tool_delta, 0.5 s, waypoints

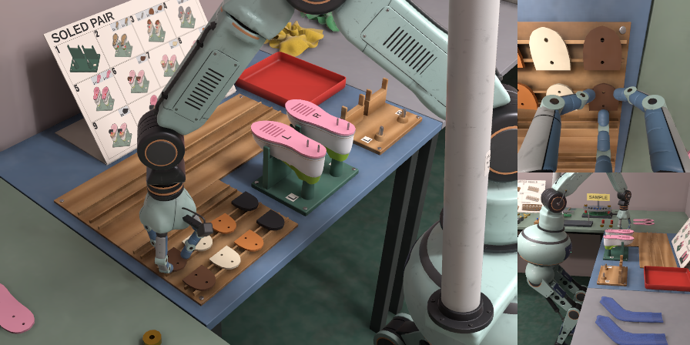R -150 824 834, 0 100 0, -94 0 -33, 33, tips 0 -23 146, 22 13 146, -21 12 147. Base. Camera 849, 0 61 79, 100 -1 0

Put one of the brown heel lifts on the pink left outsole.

R494479471500500500485t500506498i492495497m508496497
